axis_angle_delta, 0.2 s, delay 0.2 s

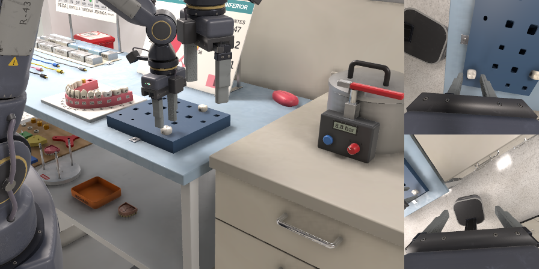R 443 -140 252, 0 1 -100, -12 -99 -1, 110. L 511 147 70, 0 0 -100, 92 39 1, 39. Base. Camera 35 -781 511, 48 77 -42, 85 -53 -1

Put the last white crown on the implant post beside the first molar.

left position: 0.1 0.0 -1.6; rotation: -0.01 0.10 -0.99 0.8
